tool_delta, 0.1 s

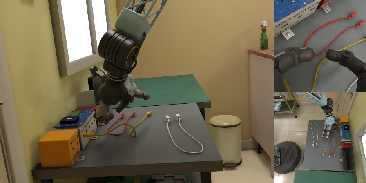R -99 252 922, -18 78 60, 69 -34 64, 20, tips 0 -23 158, 30 125 157, 0 20 160, -30 124 157. Camera 1126, -2 20 98, 100 10 0

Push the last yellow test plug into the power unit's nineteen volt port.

R500526512493494517501t500500500i500499500m500501500r500500500
